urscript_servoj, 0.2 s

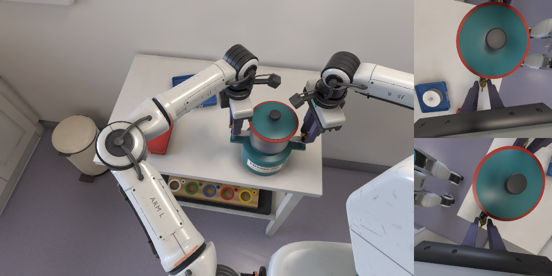R joints 118 2 -113 72 -56 80 -44, 484 23 169, 0 0 -100, 96 27 0, 24. L joints 114 42 -106 91 -72 90 -28, 495 228 169, 0 0 -100, -96 -27 0, 24. Torso joints 355. Base. Camera 49 233 890, 48 9 -87, 10 -99 -5
servoj([2.0575, 0.0292, -1.9712, 1.2553, -0.9785, 1.3974, -0.7714]) # right
rq_move(207) # right
servoj([1.9875, 0.7297, -1.8572, 1.5894, -1.2641, 1.5657, -0.4854]) # left
rq_move(208) # left
set_torso([0.355])
set_base([0.000, 0.000, 0.0000])

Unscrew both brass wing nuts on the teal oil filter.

rq_move(255) # right
servoj([1.9873, 0.7292, -1.8568, 1.5890, -1.2636, 1.5667, -0.4860]) # left
rq_move(255) # left
set_base([0.000, 0.000, -0.0001])
